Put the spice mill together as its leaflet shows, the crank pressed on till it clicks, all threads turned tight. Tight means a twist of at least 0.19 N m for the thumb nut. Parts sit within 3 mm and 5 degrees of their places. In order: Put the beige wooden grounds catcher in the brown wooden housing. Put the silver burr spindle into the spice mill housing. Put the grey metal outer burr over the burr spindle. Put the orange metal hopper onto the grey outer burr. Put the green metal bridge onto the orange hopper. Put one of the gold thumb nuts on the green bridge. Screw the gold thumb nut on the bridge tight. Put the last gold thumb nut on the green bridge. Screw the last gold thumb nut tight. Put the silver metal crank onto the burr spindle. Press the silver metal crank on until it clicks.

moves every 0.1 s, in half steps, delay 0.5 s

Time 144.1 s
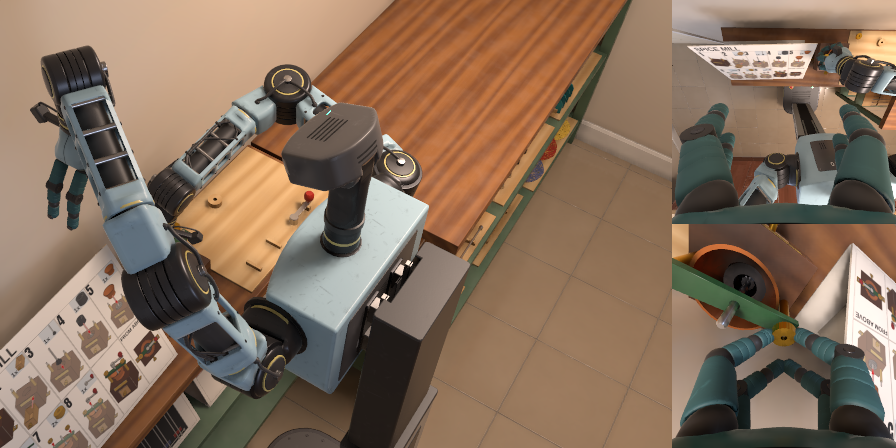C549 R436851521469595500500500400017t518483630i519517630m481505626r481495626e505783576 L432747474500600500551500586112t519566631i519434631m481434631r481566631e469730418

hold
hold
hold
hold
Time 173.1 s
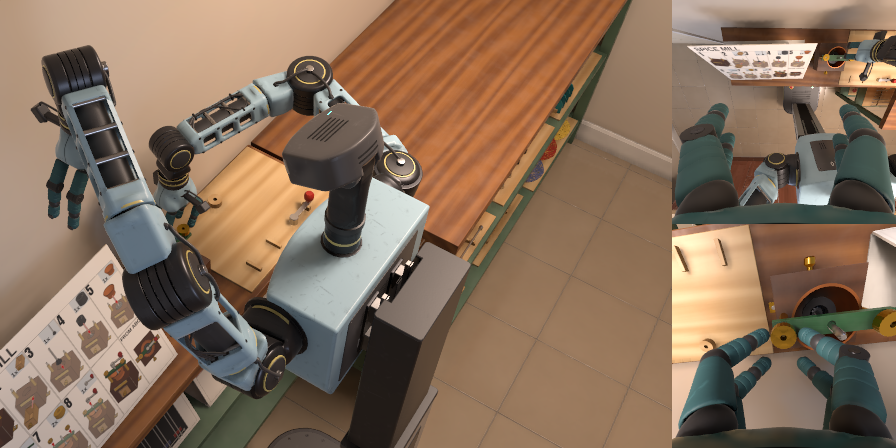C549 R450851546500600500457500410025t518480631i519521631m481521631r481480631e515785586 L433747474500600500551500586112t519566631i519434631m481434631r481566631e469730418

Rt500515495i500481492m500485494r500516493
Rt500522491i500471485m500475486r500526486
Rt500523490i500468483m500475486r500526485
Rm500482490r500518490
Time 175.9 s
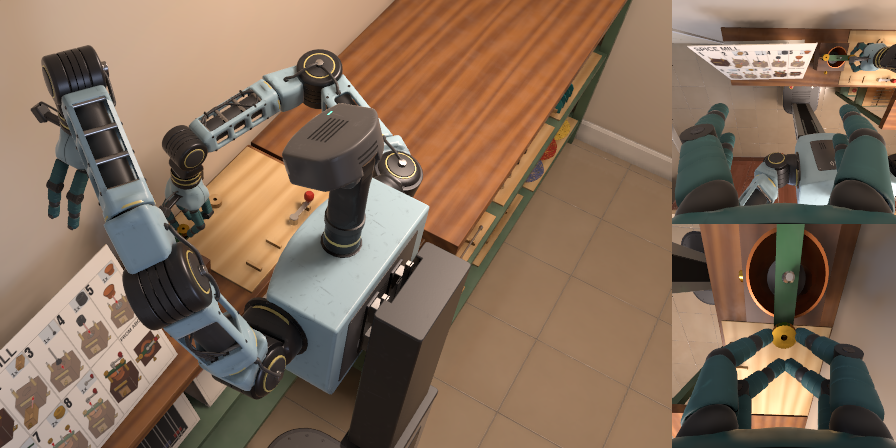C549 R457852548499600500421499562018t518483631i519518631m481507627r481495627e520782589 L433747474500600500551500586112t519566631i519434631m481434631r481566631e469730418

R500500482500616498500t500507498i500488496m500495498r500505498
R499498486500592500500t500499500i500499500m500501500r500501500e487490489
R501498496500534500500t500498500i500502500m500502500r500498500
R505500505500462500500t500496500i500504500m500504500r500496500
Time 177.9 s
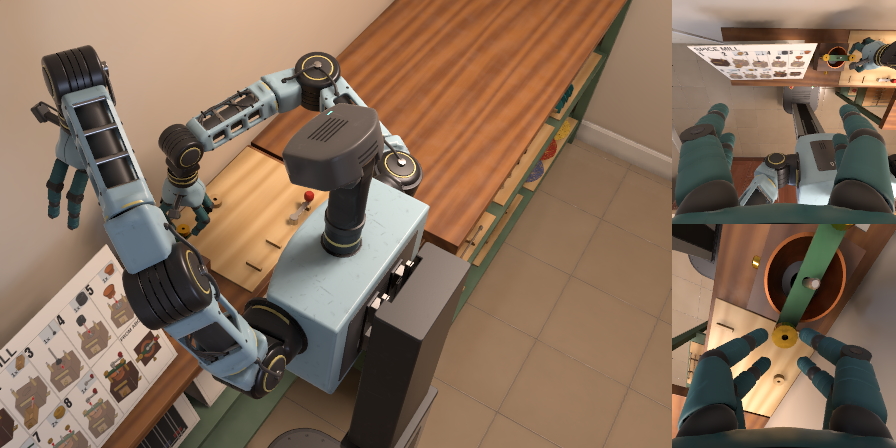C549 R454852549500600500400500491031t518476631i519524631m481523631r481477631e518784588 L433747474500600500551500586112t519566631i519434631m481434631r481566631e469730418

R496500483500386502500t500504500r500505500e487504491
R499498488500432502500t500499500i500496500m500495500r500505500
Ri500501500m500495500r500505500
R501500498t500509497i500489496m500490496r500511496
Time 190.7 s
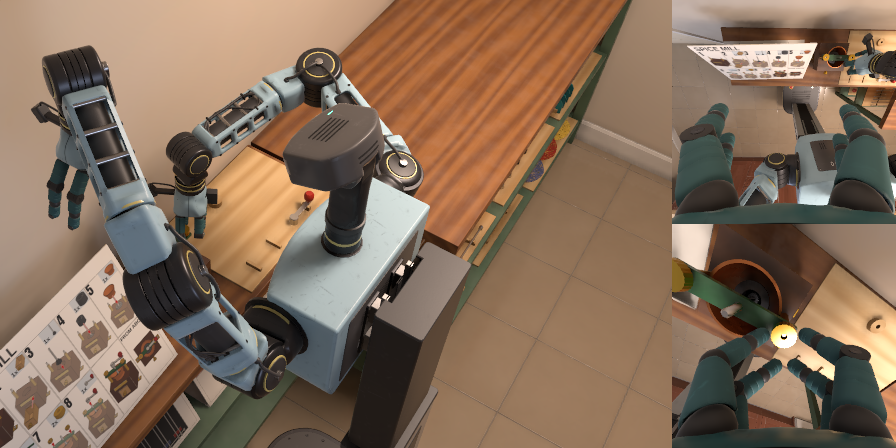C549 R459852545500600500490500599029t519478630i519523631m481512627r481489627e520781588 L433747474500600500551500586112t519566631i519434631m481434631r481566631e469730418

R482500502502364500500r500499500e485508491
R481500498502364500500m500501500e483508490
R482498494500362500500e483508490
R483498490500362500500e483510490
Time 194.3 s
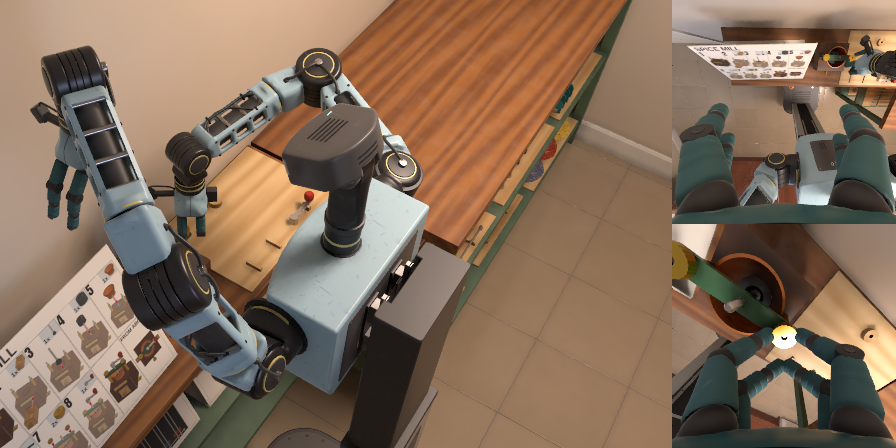C549 R458852544500600500508500600018t519484631i519518631m481505627r481494627e519781588 L433747474500600500551500586112t519566631i519434631m481434631r481566631e469730418

R507500519500372500500t500494500i500506500m500512503r500488503e513508509
R503500522500362500500t500497500i500502500m500512503r500488503e510508508
R497500521500362500500m500509503e508508506
R492498518500360500500t500501500r500495502e503508503
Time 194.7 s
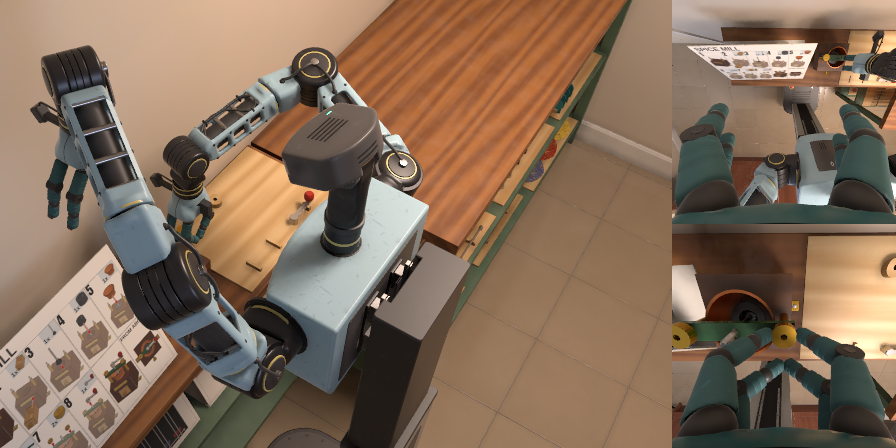C549 R458852542500600500550500586022t519481631i519520631m481507627r481492627e518780587 L433747474500600500551500586112t519566631i519434631m481434631r481566631e469730418

R490500517500360500500r500497501e500510502
R487498514500360500500e496510499
R484500510500362500500m500501500e493510498
R483498506500362502500m500501500r500499500e488506493
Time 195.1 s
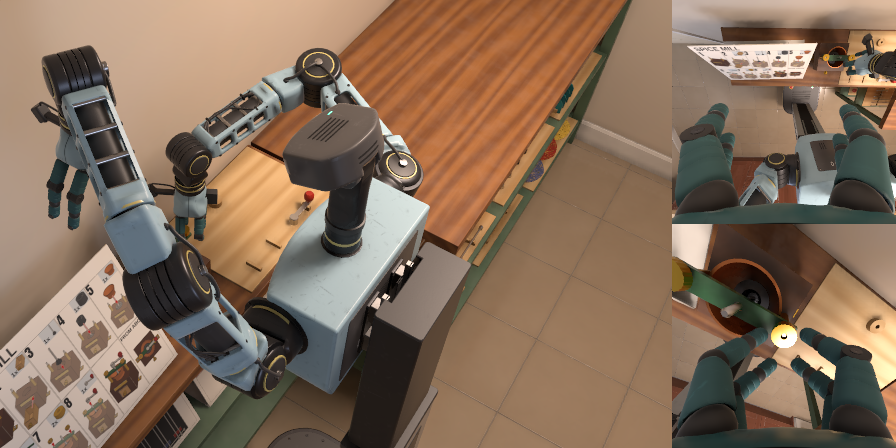C549 R458852545500600500479500598032t519476631i519524631m481519630r481481630e520782589 L433747474500600500551500586112t519566631i519434631m481434631r481566631e469730418

R480500501500362502500e485506491
R481498497500366502500
R484498494500374500500
R488500493500398500500
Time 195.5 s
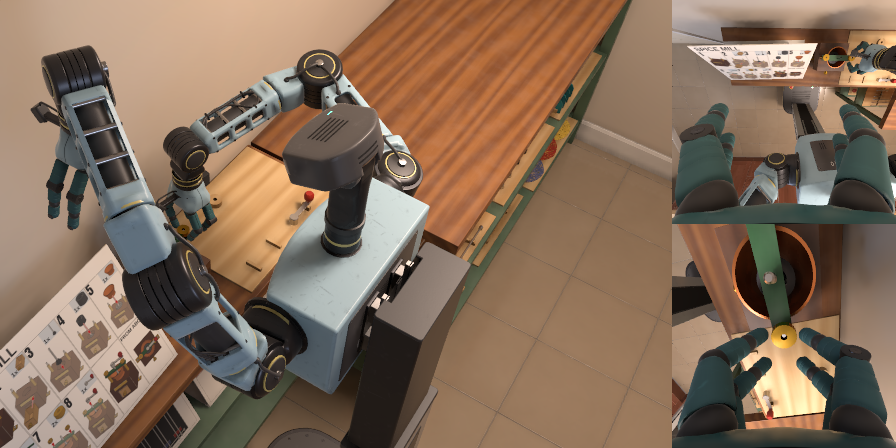C549 R456852548500600500413500549031t519476631i519523631m481522631r481478631e520783589 L433747474500600500551500586112t519566631i519434631m481434631r481566631e469730418

R494500493500430500500
R497498497500462502500
R500498498500482502500
hold
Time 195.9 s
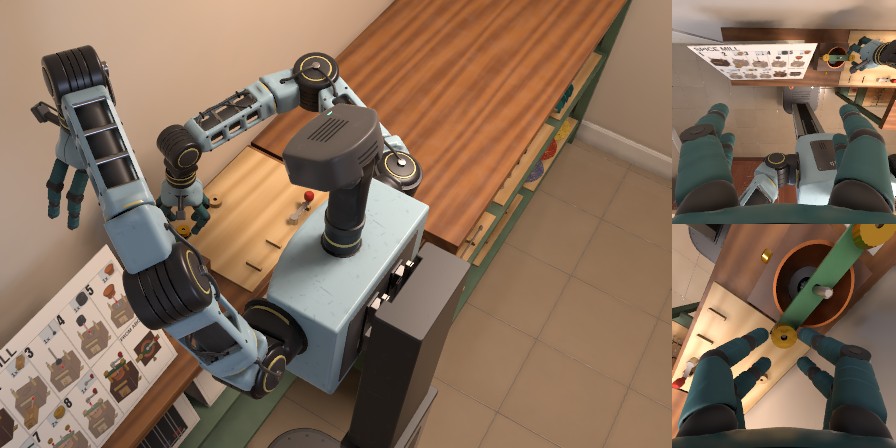C549 R453852549500600500405500470031t519476631i519523631m481523631r481477631e517785587 L433747474500600500551500586112t519566631i519434631m481434631r481566631e469730418

hold
hold
hold
R502498500t500505500i500494500m500495500r500505500
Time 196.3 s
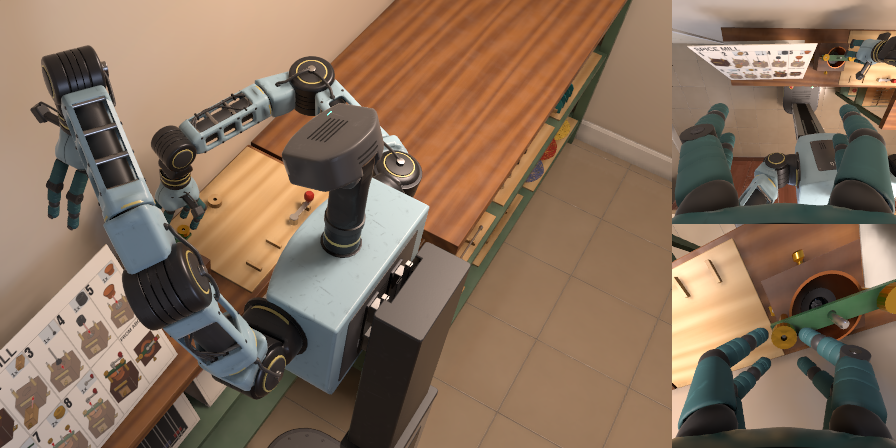C549 R451852548500600500424500435031t519476631i519523631m481523631r481477631e516786587 L433747474500600500551500586112t519566631i519434631m481434631r481566631e469730418

Rt500511500i500488500m500488500r500511500
Rt500511500i500488500r500511500
Rt500503499i500494498m500495498r500505498
Rt500513493i500478489m500483491r500517491
Rt500522487i500464477m500472481r500528481
Rt500525486i500461474m500470479r500530479
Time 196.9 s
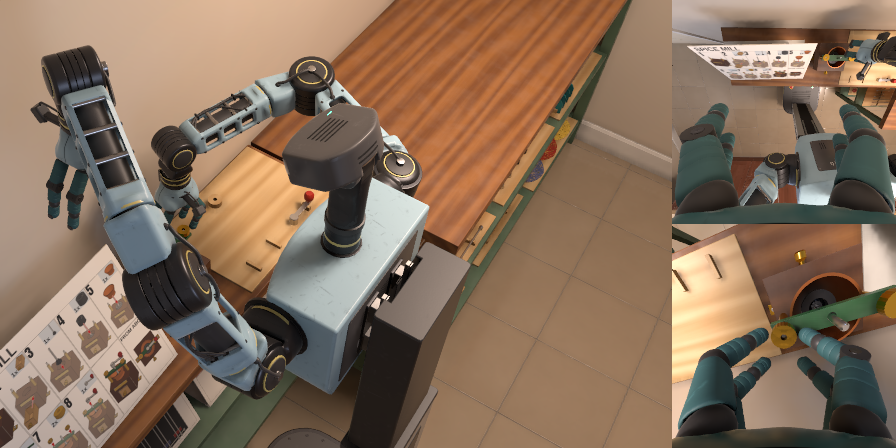C549 R451852548499600500425500433026t519479631i519521631m481521631r481479631e516786587 L433747474500600500551500586112t519566631i519434631m481434631r481566631e469730418

Rt499527486i500460474m500475483r500525483
Ri500461475r500524484
Rt499527487
hold
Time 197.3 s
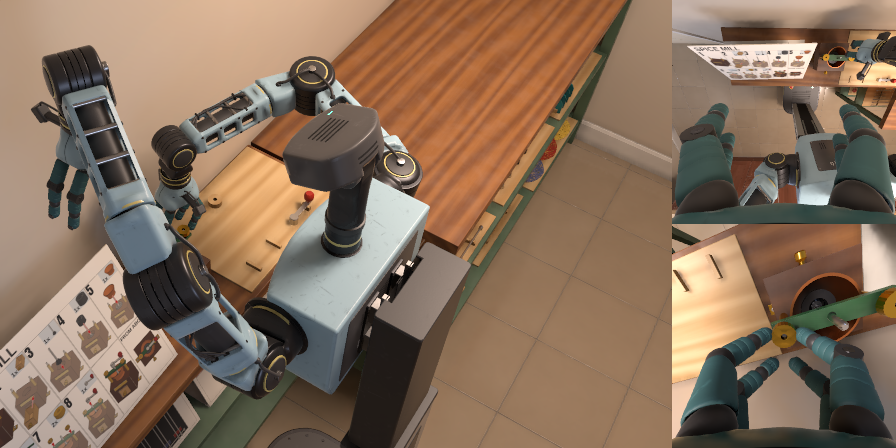C549 R451852548500600500425500433020t519482630i519518631m481508627r481492627e516786587 L433747474500600500551500586112t519566631i519434631m481434631r481566631e469730418

hold
R505496505500536500500e502494501
R510496508500572500500
R515496509500600500500
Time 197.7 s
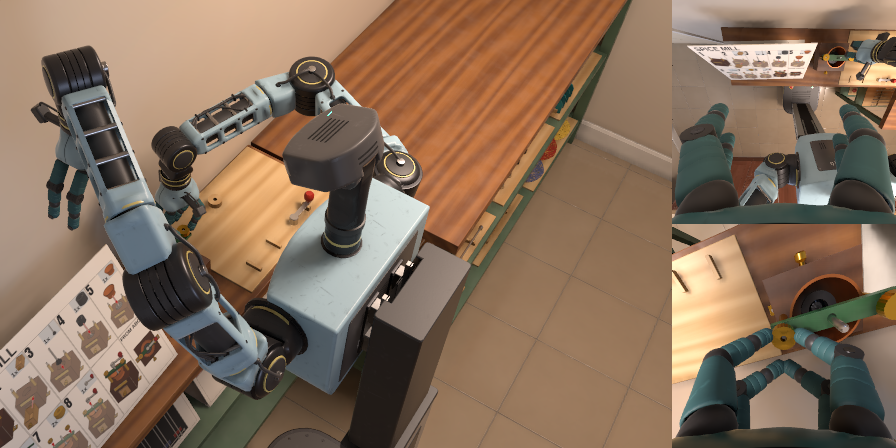C549 R451852548499600500425499433018t518482630i519517631m481505626r481495626e516786587 L433747474500600500551500586112t519566631i519434631m481434631r481566631e469730418

R516498508500608500500e512488505
R516498508500610500500
R518498506500604500500
R514498505500574500500
hold
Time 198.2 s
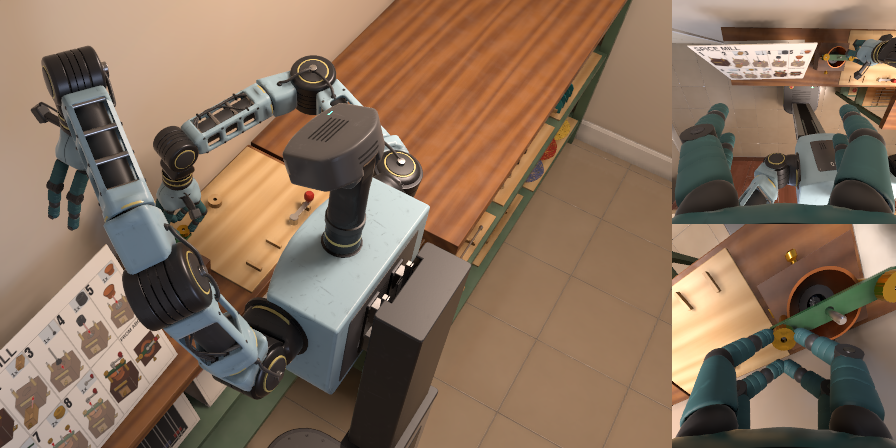C549 R452852548499600500408499461017t518484629i519517631m481505626r481495626e517785588 L433747474500600500551500586112t519566631i519434631m481434631r481566631e469730418

Rt501524488
hold
hold
Rt500519492i499469483m500481488r500519489
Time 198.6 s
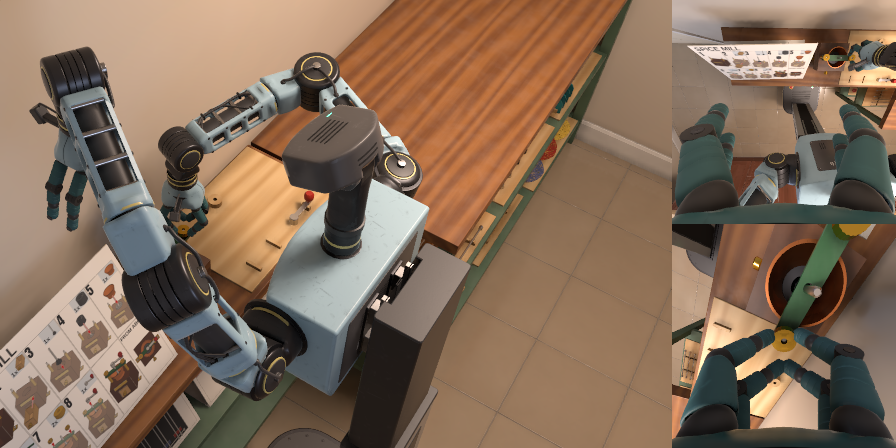C549 R455852548499600500402499518016t518484629i519517631m481505626r481495626e519784588 L432747473500600500551500586112t519566631i519434631m481434631r481566631e469730418

Rt500507498i500488496m500493497r500507497
Rt500499500i500501500m500501500r500499500
Rt500497500i500503500m500503500r500497500
R503498505500502500500t500496500i500504500m500504500r500496500
R503498503
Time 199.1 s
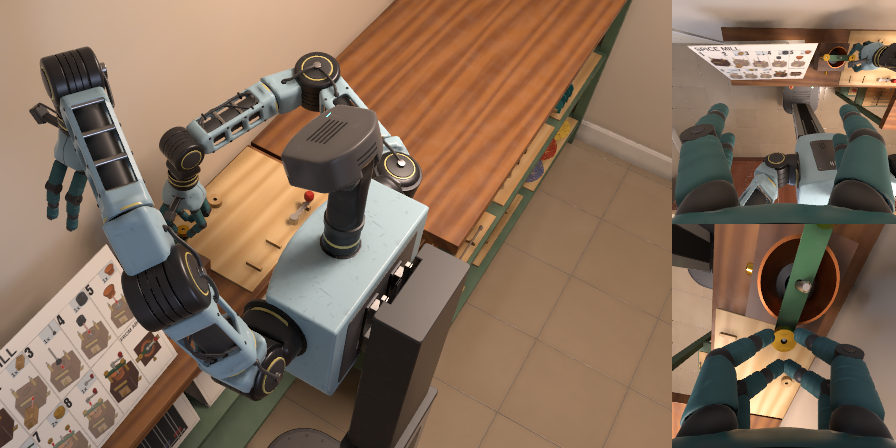C549 R455852548500600500403499523017t519484630i519517631m481505626r481495626e519784588 L432747474500600500551500586112t519566631i519434631m481434631r481566631e469730418

hold
Rm500508502r500493502
Rt500499501i500501500m500511504r500490504
Rt500498501m500511504r500489504
Rm500509503r500491503
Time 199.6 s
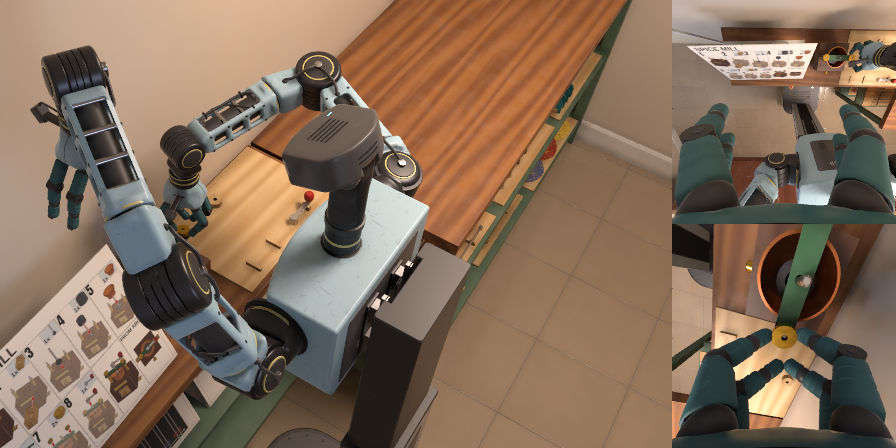C549 R455852549500600500403500524024t519481630i519521631m481508626r481492626e519784589 L433747474500600500551500586112t519566631i519434631m481434631r481566631e469730418

hold
Rt500499500
Rm500502500
Rr500499500
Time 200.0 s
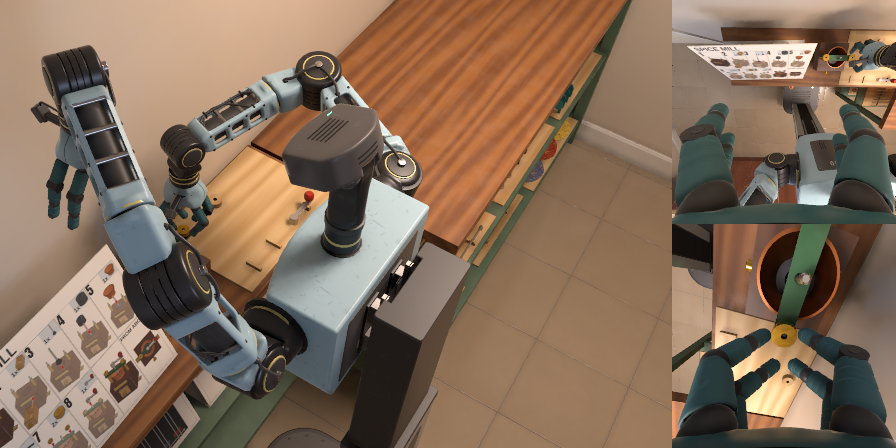C549 R455852549500600500403500524028t519479630i519523631m481516629r481484629e520784589 L433747474500600500551500586112t519566631i519434631m481434631r481566631e469730418

Rm500501500
hold
hold
R502498500t500505500i500494500m500495500r500505500
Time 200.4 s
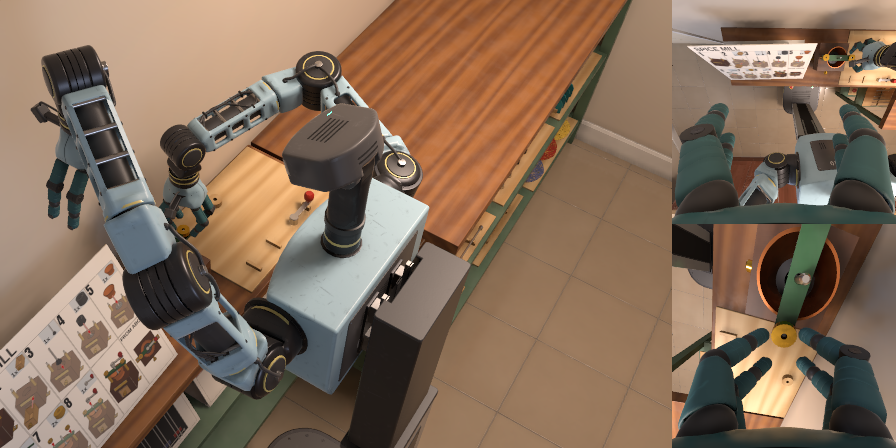C549 R455852549500600500403500524030t519477631i519523631m481523631r481477631e519784589 L433747474500600500551500586112t519566631i519434631m481434631r481566631e469730418

Rt500511500i500488500m500489500r500511500
Rt500511500i500488500m500489500r500511500
Rt500502499i500495498m500497499r500503499
Rt500511494i500480490m500485492r500515492
Rt500521488i500465478m500472482r500528482
Rt500526485i500460473m500467477r500533477
Rm500476483r500524483
Rt500527486i500460474m500474483r500525483
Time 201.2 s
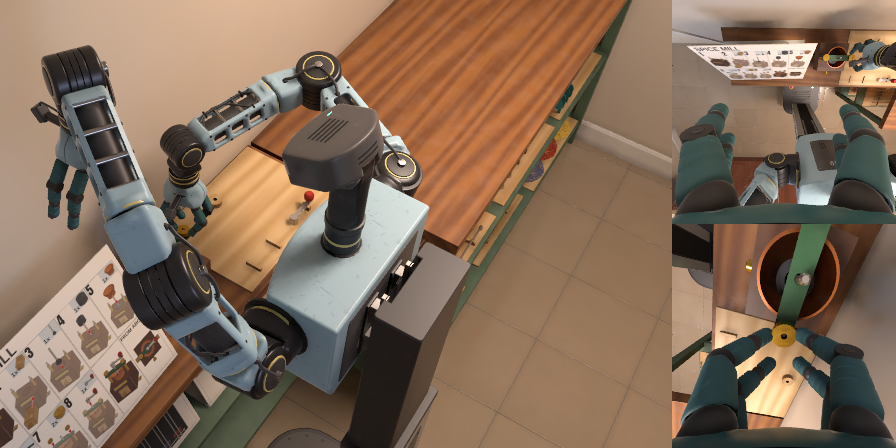C549 R455852549500600500403500524020t519482632i519518632m481516631r481485631e519784589 L433747474500600500551500586112t519566631i519434631m481434631r481566631e469730418

Ri500460473
hold
hold
hold
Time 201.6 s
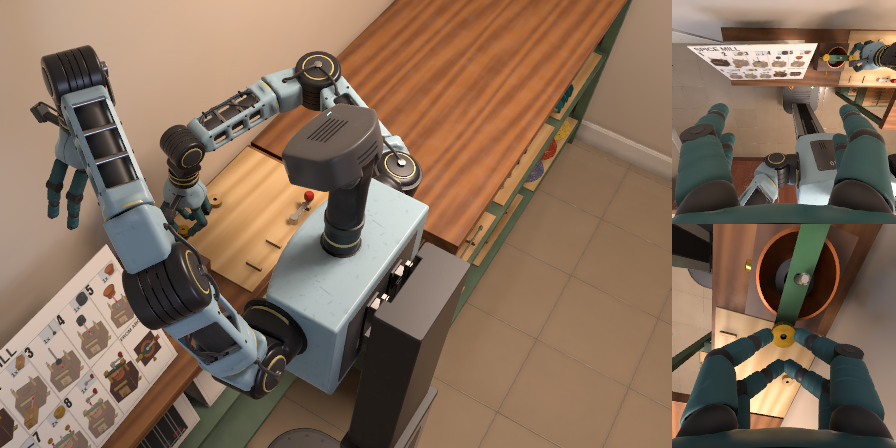C549 R455852549500600500403500525017t519483629i519517631m481505625r481495625e519784589 L433747474500600500551500586112t519566631i519434631m481434631r481566631e469730418

hold
R502496500
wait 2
R505496497500520500500
R509496496500538500500
R511496495500552500500
R511496495498554500500
R509496496498540500500
Re500490498
hold
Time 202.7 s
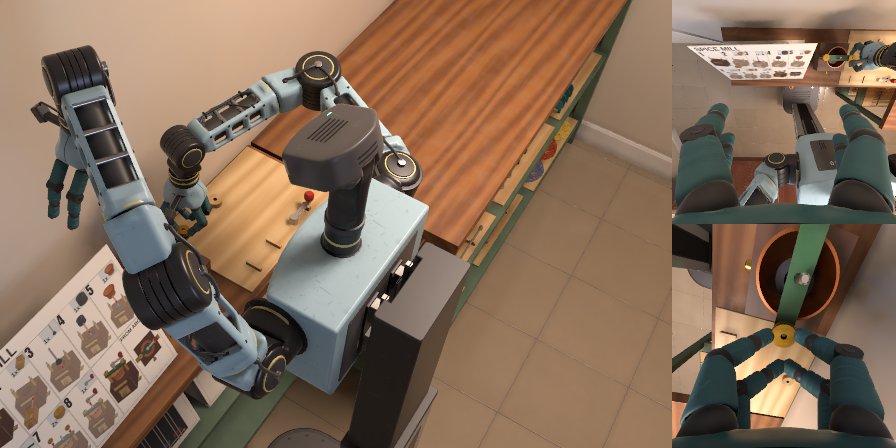C549 R455852549500600500404500527017t519483630i519517631m481505626r481495626e519784589 L433747474500600500551500586112t519566631i519434631m481434631r481566631e469730418

hold
hold
R506496499500514500500
R507496496500526500500
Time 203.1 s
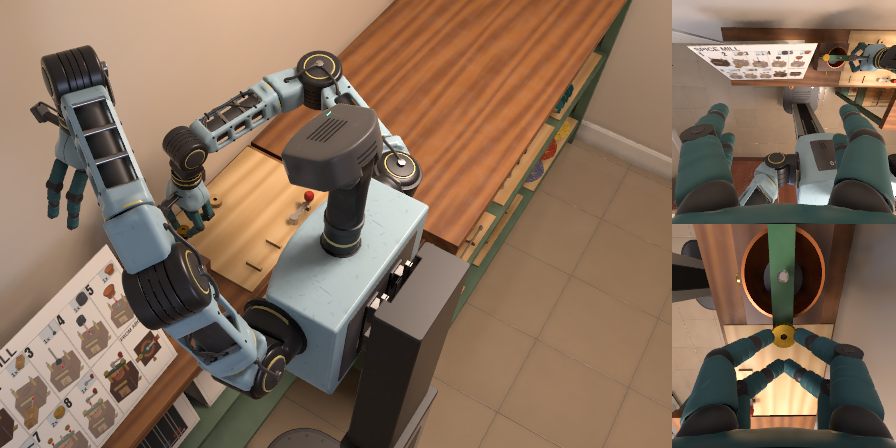C549 R456852548499600500416499555017t518483629i519517631m481505626r481495626e520783589 L433747474500600500551500586112t519566631i519434631m481434631r481566631e469730418

R507496496500536500500
R507496496500536500500
R507496496500528500500
hold
